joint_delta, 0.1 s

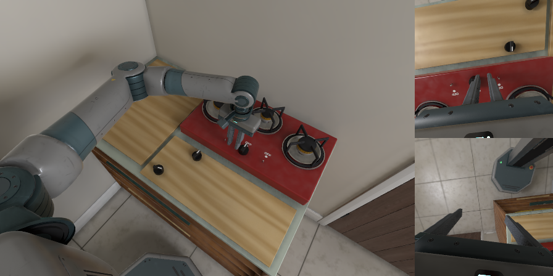R joints 90 75 -66 141 -71 105 -111, 360 -357 296, -1 0 -100, 0 100 0, 128. L joints 74 39 -76 98 79 -96 72, 622 221 122, -2 0 -100, -26 97 1, 21. Torso joints 712. Base. Camera 256 -64 827, 36 43 -83, 77 -64 0

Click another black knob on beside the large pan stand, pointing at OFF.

R500500500500499500500500 L467578502591492516504502 B500500500
